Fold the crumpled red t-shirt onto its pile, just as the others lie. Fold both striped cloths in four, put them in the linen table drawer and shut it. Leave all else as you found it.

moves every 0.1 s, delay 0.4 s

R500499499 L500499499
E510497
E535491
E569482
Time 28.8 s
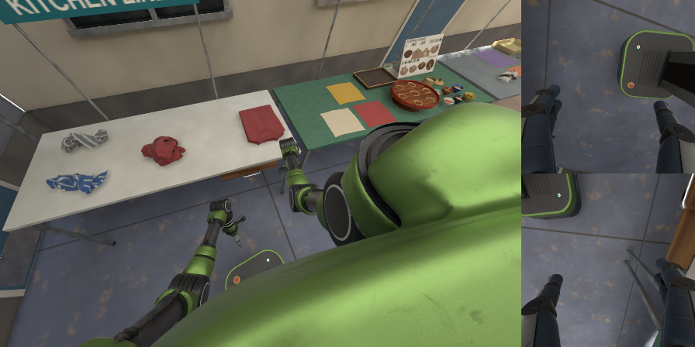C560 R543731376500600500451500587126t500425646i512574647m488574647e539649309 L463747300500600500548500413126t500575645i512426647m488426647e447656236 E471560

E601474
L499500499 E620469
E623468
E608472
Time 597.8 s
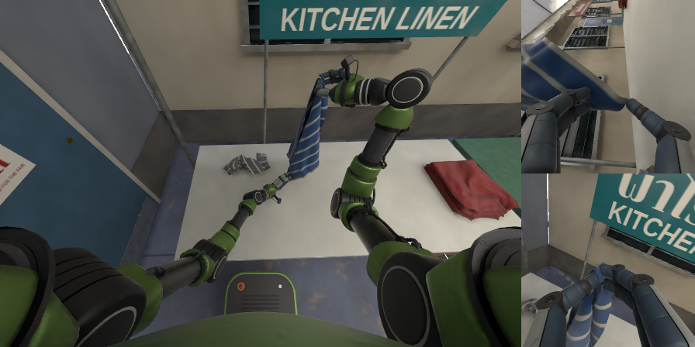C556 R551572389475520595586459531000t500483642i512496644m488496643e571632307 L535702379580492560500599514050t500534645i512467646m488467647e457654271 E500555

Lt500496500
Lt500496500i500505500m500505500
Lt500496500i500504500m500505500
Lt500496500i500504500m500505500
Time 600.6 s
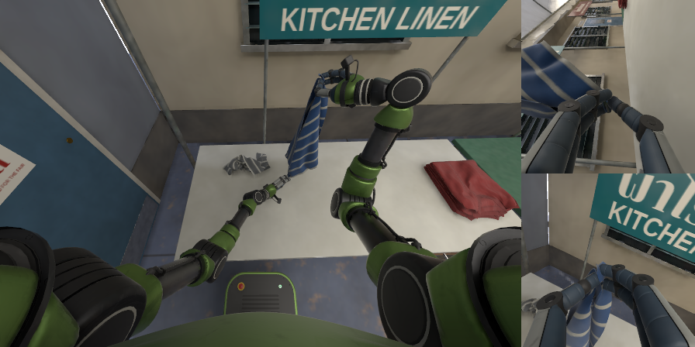C556 R551572389475520595586459531000t500483642i512496644m488496643e571632307 L535702379580492560500599514000t500508647i512497647m488494649e457654271 E500555

Lt500469479
hold
hold
hold
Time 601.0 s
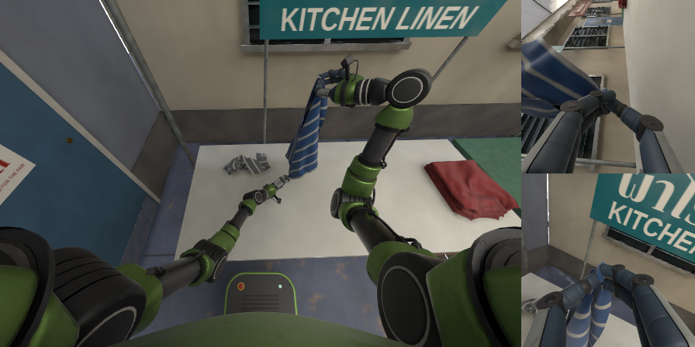C556 R551572389475520595586459531000t500483642i512496644m488496643e571632307 L535702379580492560500599514000t500504645i512503644m488495648e457654271 E500555

Li500519488
hold
hold
hold
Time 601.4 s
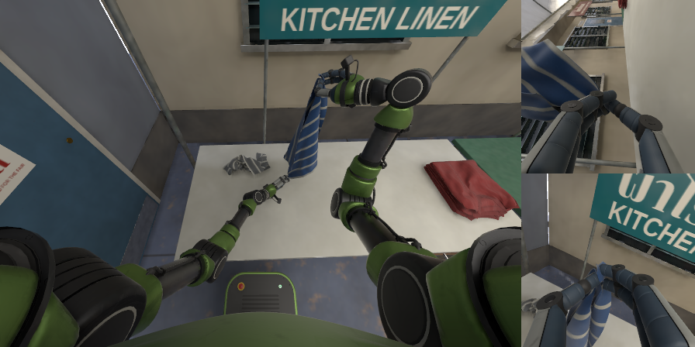C556 R551572389475520595586459531000t500483642i512496644m488496643e571632307 L535702379580492560500599514000t500503644i512503644m488495648e457654271 E500555

R500501499 L497496500499500501500
R503503499 L493492501
R507508499 L485484503497500500500
R512512499499500500500 L479476505495500500500
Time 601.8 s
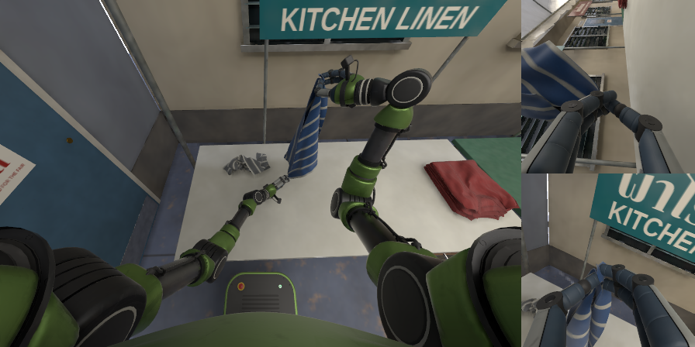C556 R551572389475520595586459531000t500483642i512496644m488496643e571632307 L535702379580492560500599514000t500503644i512503644m488495648e457654271 E500555

R518517499 L472469506493500499500
R523520500 L468463508492500500500
R528524501498499499500 L465459509492499499500
R533527502 L464457510492500499500t500472480
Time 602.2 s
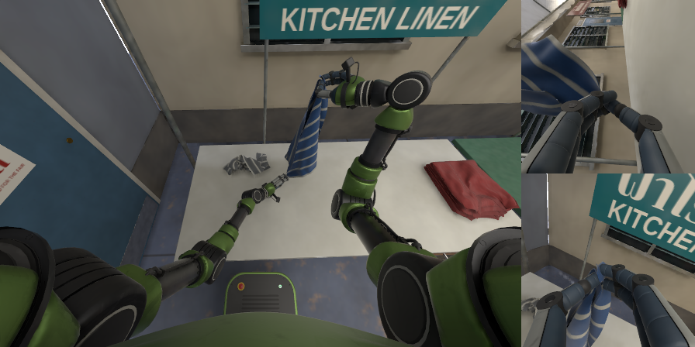C556 R552574389475520595586459531000t500483642i512496644m488496643e571632306 L533699379580494560499599512000t500503644i512503644m488495648e456655270 E500555

R537529502498498498500 L465456510492500499500
R540531503498497498500 L465456510492500500500
R541531503 L466456509492500500500
R542532504499497498500 L466455509492500500500
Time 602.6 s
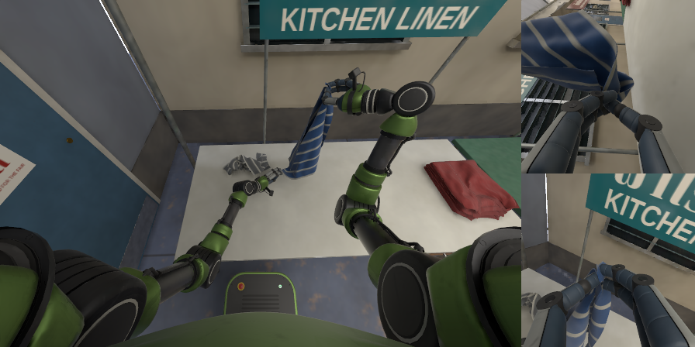C556 R560580390475522594585459532000t500483642i512496644m488496643e574635303 L523688382580499560500600503000t500502644i512504644m488495648e452656267 E500555

R542532503498497498500 L466455509493500499500
R542533503498497497500 L466455509493500499500
R541533503 L468457508493500499500
R539535504498498497500 L471458508493500499500
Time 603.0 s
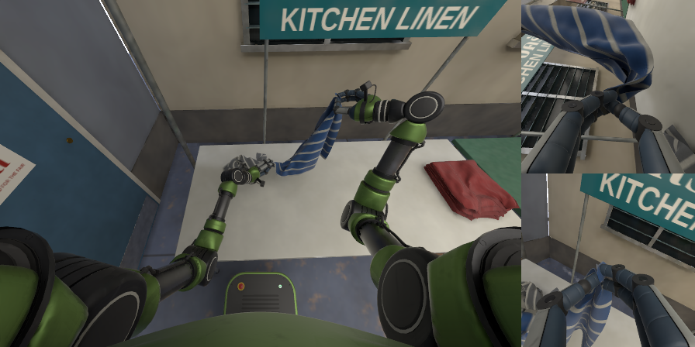C556 R573590391472524593584458536000t500483642i512496644m488496643e579637298 L512675386580504560500600494000t500502644i512504644m488495648e449656268 E500555

R537537504498498497500 L475460507493500500500
R535539504498497497500 L479461505493500500500
R533541503497497498500 L483463504493500500500
R532543503497497498500 L486463503494500499500
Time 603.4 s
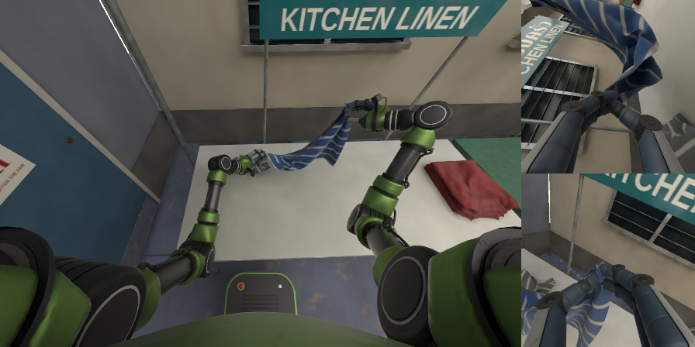C556 R586601392470526592581457539000t500483642i512496644m488496643e584638294 L502661389580508560500599486000t500502644i512504644m488495648e447655272 E500555

R531543503497497498500 L487464502494500499500
R531543504498497497500 L488465502495500499500
R528540503498497497500 L488468502495500500500
R525535503498498498500 L489471502495501500500
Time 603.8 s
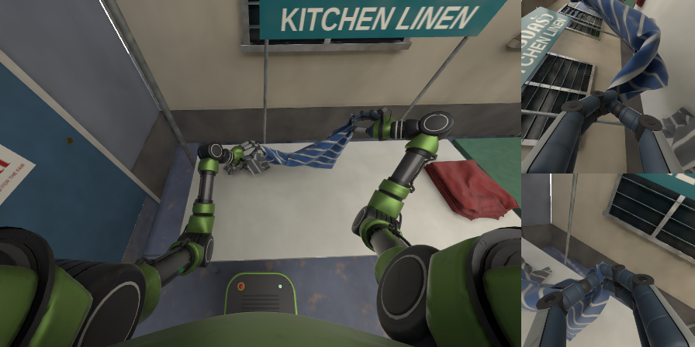C556 R597614394468529590579456543000t500483642i512496644m488496643e588638292 L495650391579513559500598478000t500502644i512504644m488495648e446652278 E500555

R519527502498498498500 L492478501
R513519501 L494484500497500500500
R507511500 L496490499
L497494499
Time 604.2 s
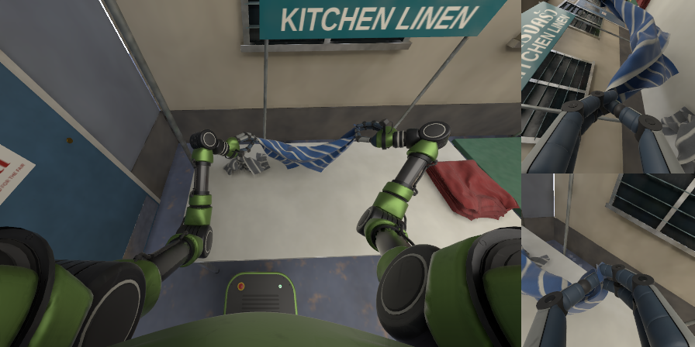C556 R607628396465532588576455546000t500483642i512496644m488496643e591637291 L492639392579516559501596472000t500502644i512504644m488495648e445650284 E500555

hold
hold
hold
hold
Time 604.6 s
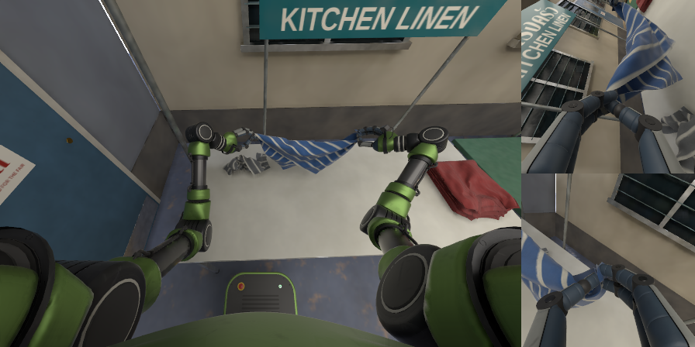C556 R612634396464534587575455548000t500483642i512496644m488496643e593635292 L490634392580518558501595469000t500502644i512504644m488496648e444648288 E500555

hold
hold
hold
hold
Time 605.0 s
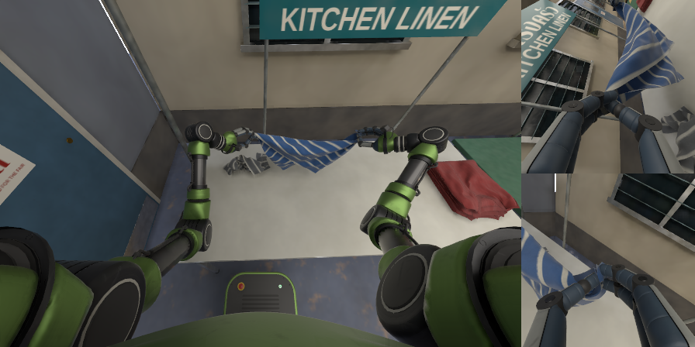C556 R612635396464534587575455548000t500483642i512496644m488496643e594635292 L490634392580518558501595469000t500502644i512504644m488496648e444647289 E500555

hold
hold
hold
hold
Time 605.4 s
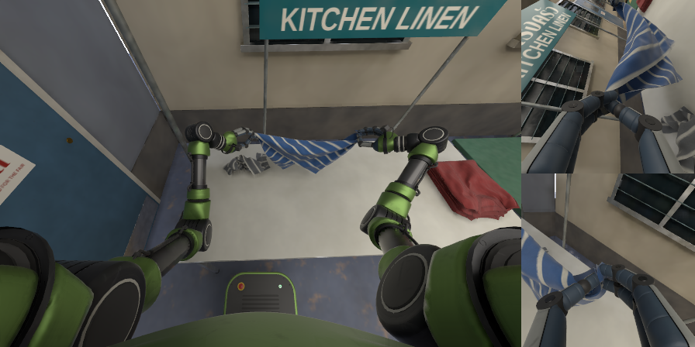C556 R612634396465534587575455548000t500483642i512496644m488496643e594635292 L490634392580518558501595469000t500502644i512504644m488496648e444647289 E500555

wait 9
R498498498 L498499499 B500499500
R497498498 L497499499 B500498500
R496499498 L496499498 B500497501
R494499497 L494499498 B501495501
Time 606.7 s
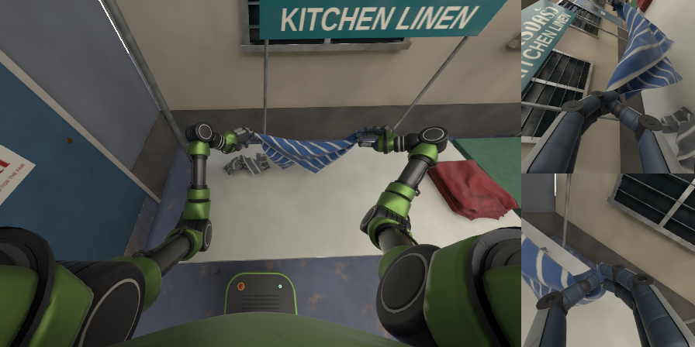C556 R612635396465534587575455548000t500483642i512496644m488496643e594635292 L490634392580518558501595469000t500502644i512504644m488496648e444648289 E500555

R492499497 L492499498 B501493501
R491499497 L491500498 B501492500
R490499497 L491500498500501500500 B501491501
R489498496 L489499497 B501490501
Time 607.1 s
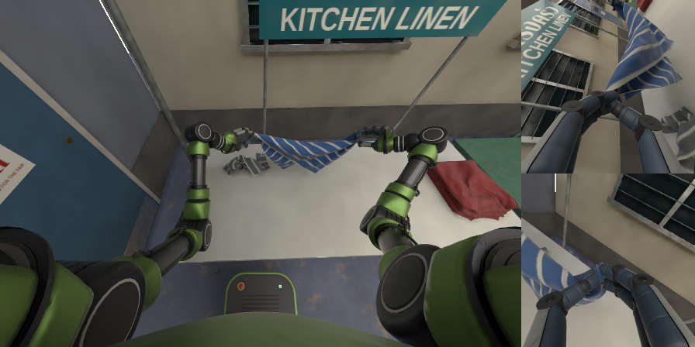C556 R611634396465534587575455548000t500483642i512496644m488496643e593635292 L490634392580518558501595469000t500502644i512504644m488496648e444647289 E500555

R487498496 L487499497 B501489502
R486499495500501500500 L486499497 B501488501
R484499495 L484499497 B502487501
R484499495 L484499497 B502486502
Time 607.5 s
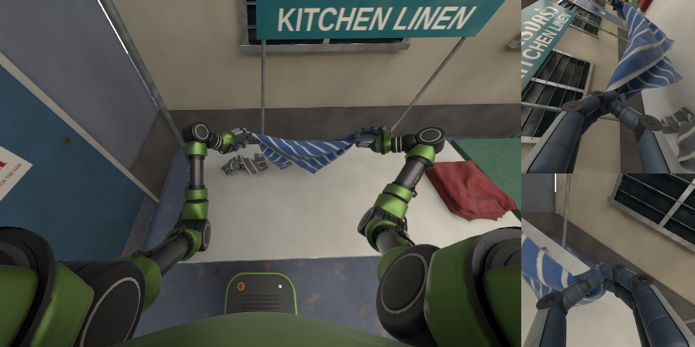C556 R609634395465534587575455548000t500483642i512496644m488496643e591637291 L487634392580518558501595469000t500502644i512504644m488496648e443648289 E500555

R483499495 L483499497 B502486502
R482500495 L482499497500501500500 B501485502
R481499494 L481499497 B502484502
R481498494 L481499497 B502483502
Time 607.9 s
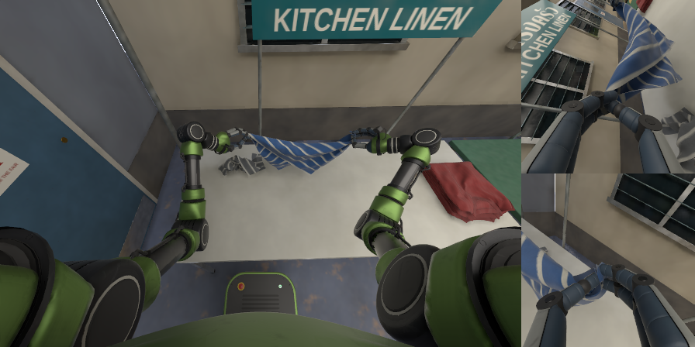C556 R605634394465534587575455548000t500483642i512496644m488496643e589639289 L483634391580518557501595469000t500502644i512504644m488496648e441648289 E500555

R481499494500501500500 L480499497 B502483502
R481499494 L481500497 B502483502
R480499494 L480499497500501500500 B502483502
R479499494 L479499497 B502483502
